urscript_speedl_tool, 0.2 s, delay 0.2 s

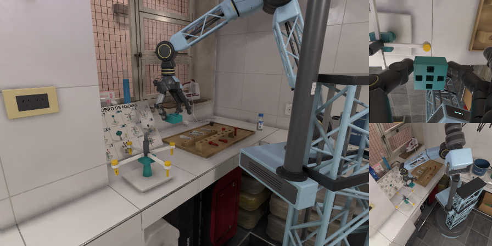R -64 230 969, 4 100 3, 71 -5 71, 52, tips 0 -38 175, 30 95 176, 0 36 177, -30 95 176. Base. Camera 503, 0 27 96, 100 -1 0

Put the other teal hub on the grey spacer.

speedl(in_tool([-0.042, -0.252, -0.037, 0.00, 0.00, 0.00]), a=5)
rq_move(193)
set_thumb([0.000, 0.000, 0.000])
set_index([0.000, 0.000, 0.000])
set_middle([0.000, 0.000, 0.000])
set_ring([0.000, 0.000, 0.000])
set_base([0.000, 0.000, 0.00])
